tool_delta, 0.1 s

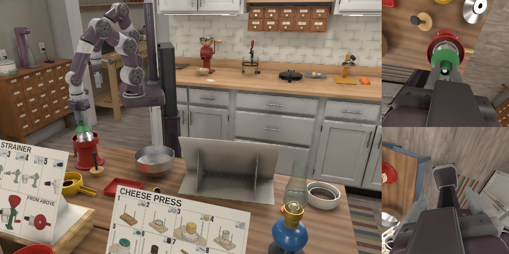R -573 483 1784, 0 100 0, -17 0 99, 94. L -554 571 1371, 1 100 1, -94 1 34, 27. Base. Camera 1588, -1 40 91, 100 1 0

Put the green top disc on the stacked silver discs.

R500500500 L500500506500500500473 B500500500
